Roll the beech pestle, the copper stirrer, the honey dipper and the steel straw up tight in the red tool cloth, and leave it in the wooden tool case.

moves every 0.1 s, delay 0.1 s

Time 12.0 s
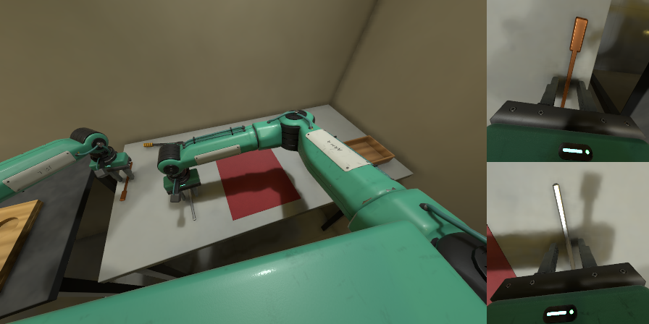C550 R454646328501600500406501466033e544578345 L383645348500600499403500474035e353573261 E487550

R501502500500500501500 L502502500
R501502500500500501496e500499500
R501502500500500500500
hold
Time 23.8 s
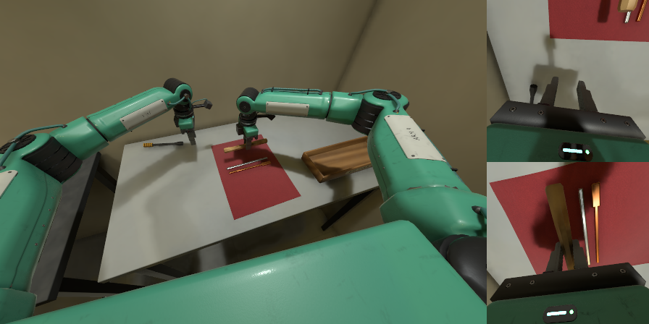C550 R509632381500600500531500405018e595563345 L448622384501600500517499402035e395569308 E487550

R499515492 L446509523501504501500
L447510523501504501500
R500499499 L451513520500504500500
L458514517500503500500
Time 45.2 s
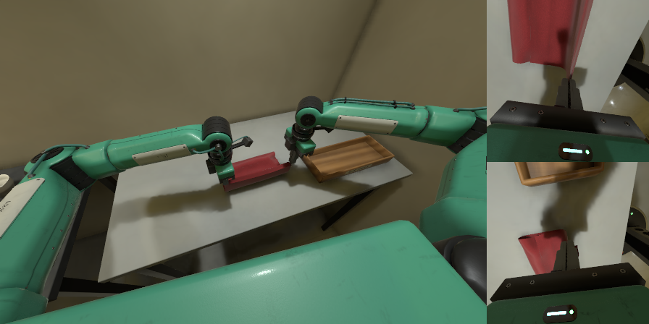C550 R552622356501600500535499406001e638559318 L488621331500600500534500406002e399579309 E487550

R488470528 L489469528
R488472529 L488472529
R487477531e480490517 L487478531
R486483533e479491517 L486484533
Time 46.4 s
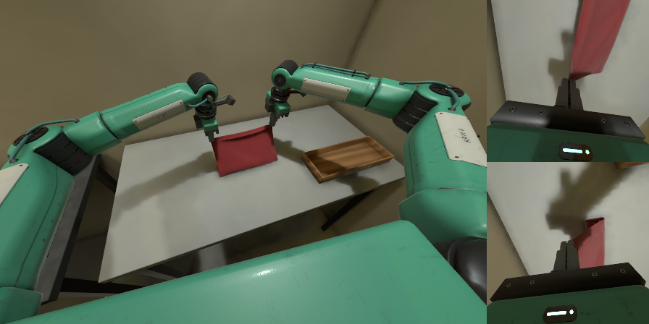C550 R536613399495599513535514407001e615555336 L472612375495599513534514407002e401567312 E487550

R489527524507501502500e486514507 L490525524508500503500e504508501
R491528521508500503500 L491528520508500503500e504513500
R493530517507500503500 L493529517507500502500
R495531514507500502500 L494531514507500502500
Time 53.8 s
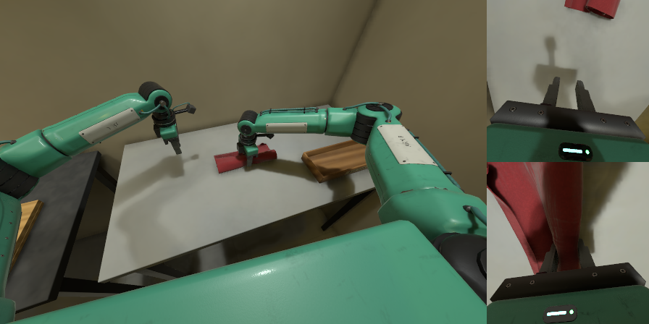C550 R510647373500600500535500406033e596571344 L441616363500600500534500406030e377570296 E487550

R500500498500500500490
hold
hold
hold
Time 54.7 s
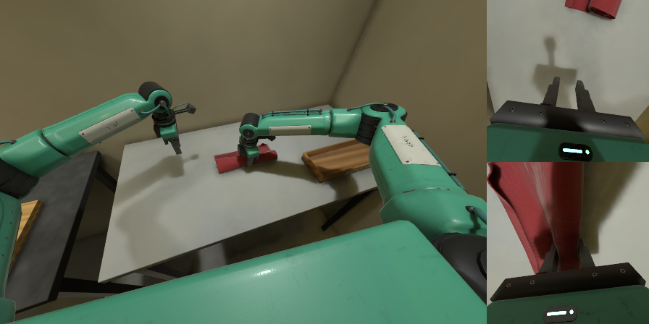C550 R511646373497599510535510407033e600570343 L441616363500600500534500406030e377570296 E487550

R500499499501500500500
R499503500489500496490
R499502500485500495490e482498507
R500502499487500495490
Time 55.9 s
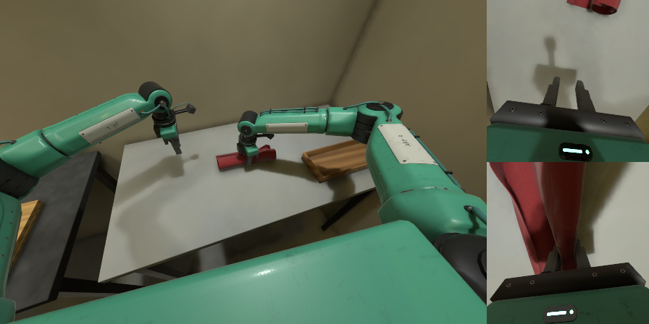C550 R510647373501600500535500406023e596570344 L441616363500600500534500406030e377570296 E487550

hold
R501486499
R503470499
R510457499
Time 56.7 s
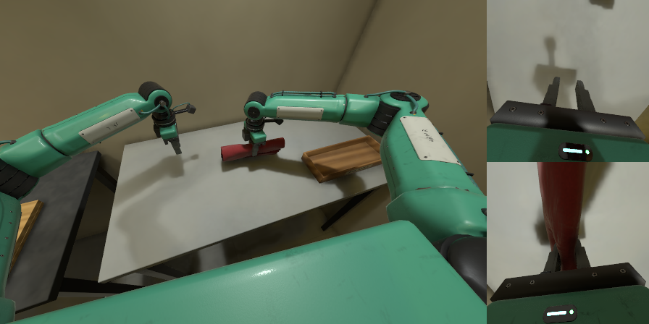C550 R518626372500600500535500406023e605560341 L441616363500600500534500406030e377570296 E487550

R546471497e537488480 Le502499502
R549477496500501500500e537493477
R551482495e538495474 Le502503502
R553486495e537495471
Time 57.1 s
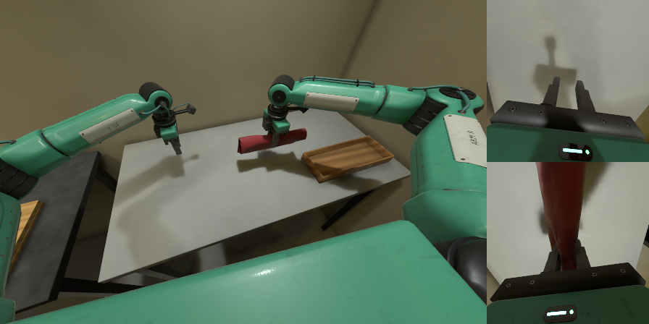C550 R534615371500600500535500406023e622555332 L441617363500600500534500406030e377569296 E487550

R554489496
R553491496500501499500
R553494496
R553495496
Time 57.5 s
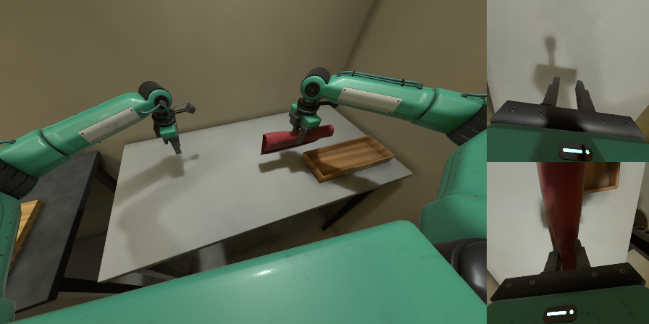C550 R560610369500600500533500406023e638554318 L441616364500600500534500406030e377569296 E487550

R554497495
R554498495
R553499495500501500500
R553499496
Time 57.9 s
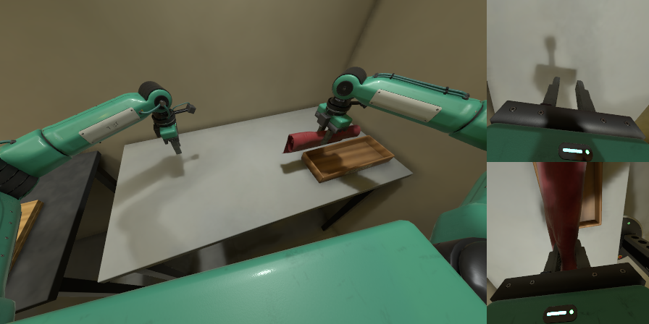C550 R583609368500600500533500406023e650556303 L441616364500600500534500406030e377570296 E487550

R553500496501501499500
R553500496
R551500495
R547500496
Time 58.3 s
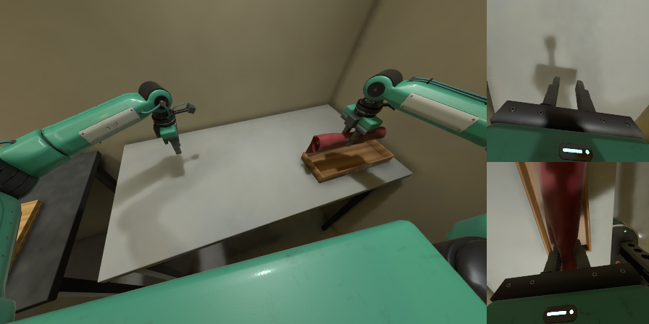C550 R603610367500600500532500405023e657557288 L441616364500600500534500406030e377570296 E487550

R541500496
R533500497
R525499497
R513498498
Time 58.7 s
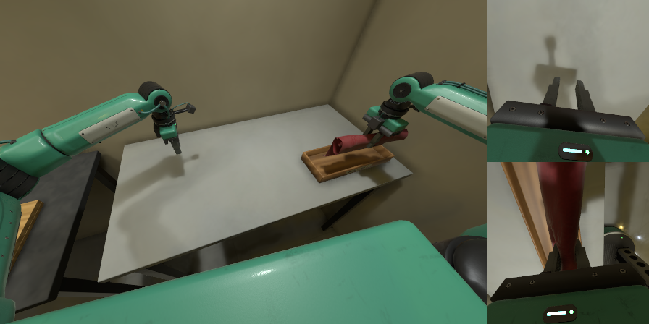C550 R625611365500600500532500405023e660557279 L441616364500600500534500406030e377570296 E487550

hold
hold
hold
hold
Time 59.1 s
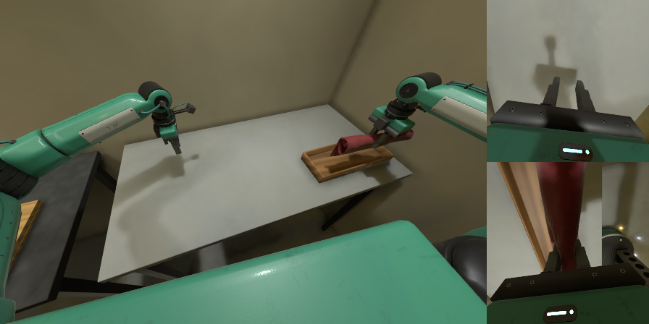C550 R628611365501600500532500405023e661557277 L441616364500600500534500406030e377570296 E487550

hold
R498498498
hold
hold
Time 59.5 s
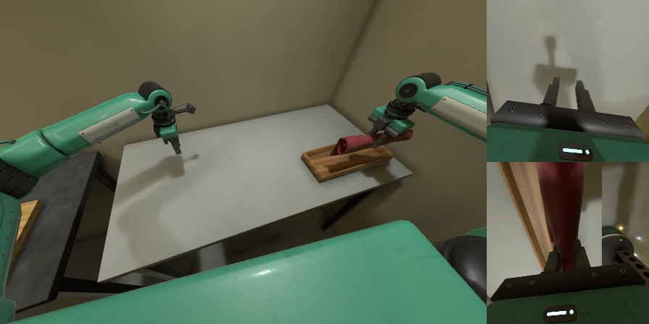C550 R628611365501600500532500405023e661557278 L441616364500600500534500406030e377570296 E487550

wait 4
R499513500
R498528501501501501500
R498531503504501502500
R497526505508500502500
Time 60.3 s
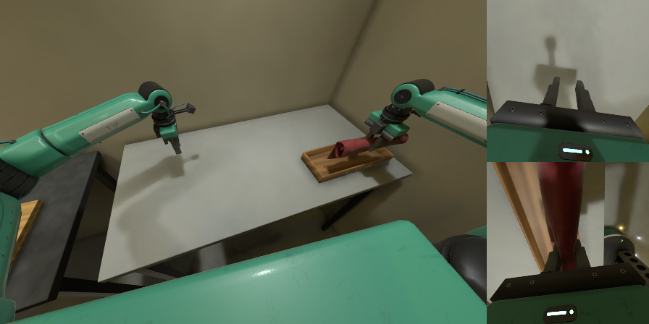C550 R628617365500600500531500405023e661558278 L441616364500600500534500406030e377570296 E487550

R495524511512500503500
R493523517515500505500
R492524521516500505500
R493524521516500505500
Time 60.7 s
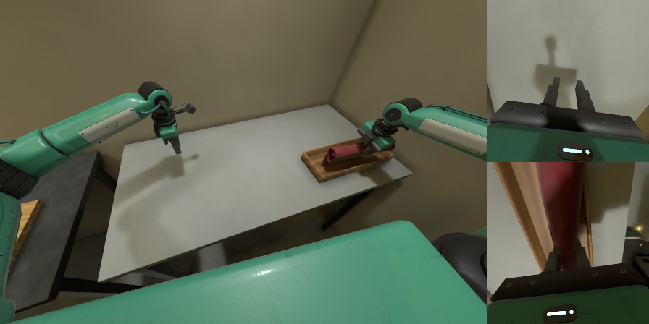C550 R626629371495599516531516406023e661558276 L441616364500600500534500406030e377570296 E487550

R493521518514500505500
R495517514512500504500
R496513509508501502500
R497509505504500501517
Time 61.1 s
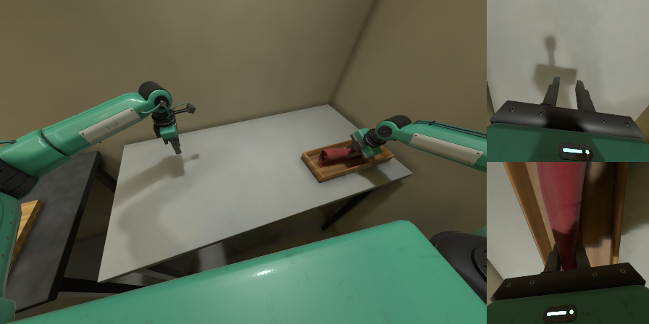C550 R623639379489593535530537412023e661559276 L441616364500600500534500406030e377570296 E487550

R498504500502500501500
R500499497
hold
hold
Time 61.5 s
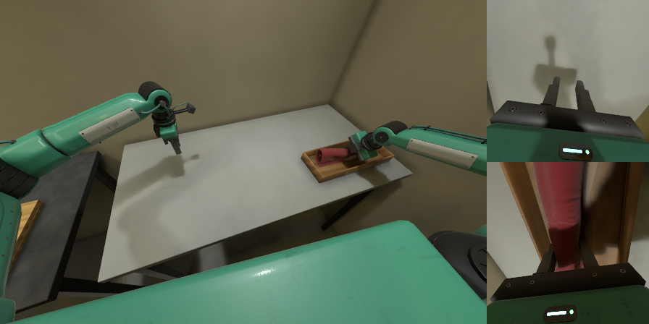C550 R623642380487591539529541413040e661559276 L441616364500600500534500406030e377570296 E487550

R499499499500500500497
R499499499500500500509
hold
hold
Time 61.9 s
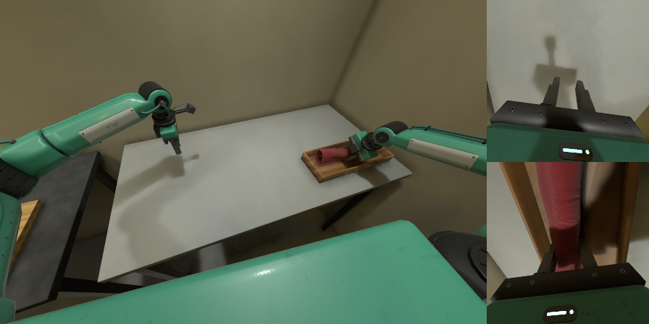C550 R623642380487591539529541413039e661559276 L441616364500600500534500406030e377570296 E487550

hold
hold
R501492495499500499510
R502485490498500499518
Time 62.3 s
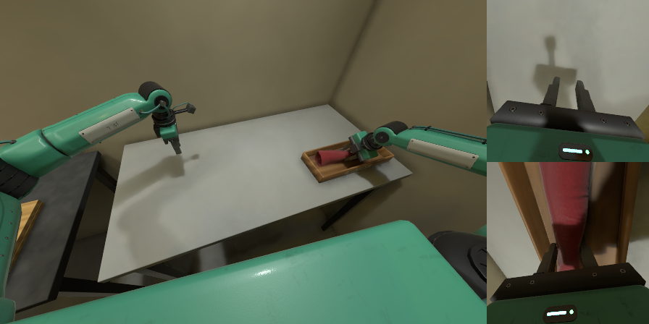C550 R623642380487591539529541413039e661559276 L441616364500600500534500406030e377570296 E487550

R503477487495500498500
R504471486492500497500
R503463486489499496500
R503457486486500495500
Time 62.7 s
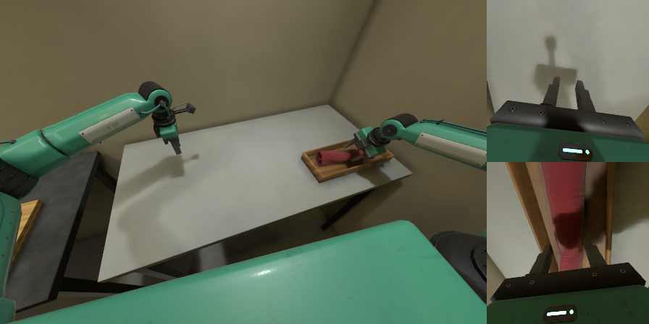C550 R624635376489594534529535411057e662558273 L441616364500600500534500406030e377570296 E487550

R504453487484500495500
R503455489485500495503
R501472492491500497500
R500489496496500499500
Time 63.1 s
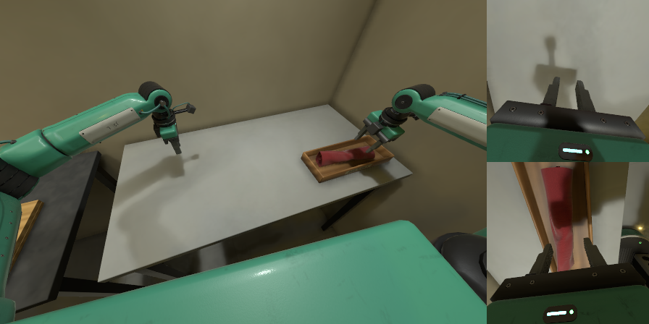C550 R626615370497599512531512406060e661558276 L441616364500600500534500406030e377570296 E487550

hold
hold
hold
hold
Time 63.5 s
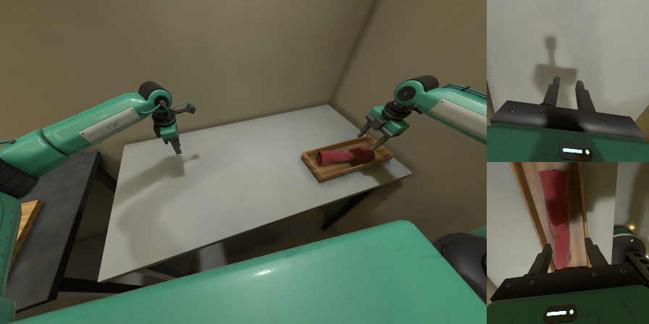C550 R626613369497600508531508405060e661558277 L441616364500600500534500406030e377570296 E487550

hold
hold
hold
hold
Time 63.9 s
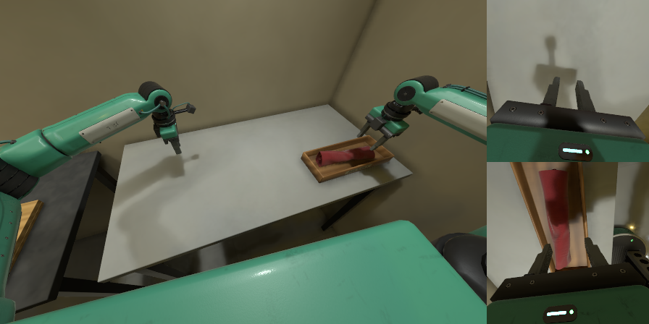C550 R626613369497600508531508405060e661558277 L441616364500600500534500406030e377570296 E487550

hold
hold
hold
hold
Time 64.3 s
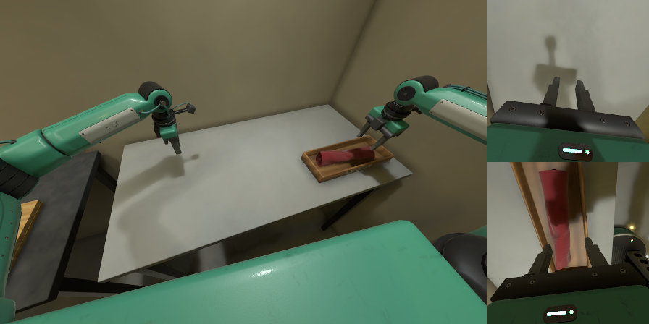C550 R626613369497600508531508405060e661558277 L441616364500600500534500406030e377570296 E487550

done
